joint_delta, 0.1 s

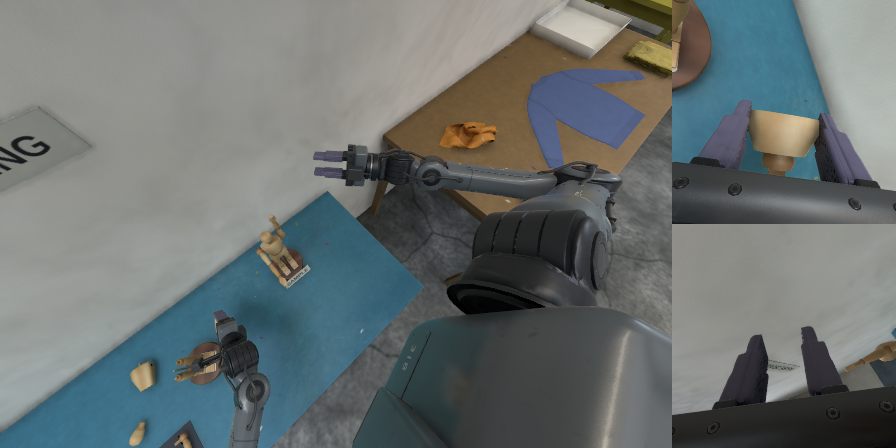R joints -50 55 24 126 1 14 -14, 446 -352 423, 88 47 -2, -20 33 -92, 34. L joints 13 30 -63 94 31 -49 -91, 507 147 107, 75 2 -66, 50 -67 55, 60. Torso joints 461. Base. Camera 193 -50 912, 22 -34 -91, -83 -55 0

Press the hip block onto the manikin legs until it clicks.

L468496551519514525587491 B500500500
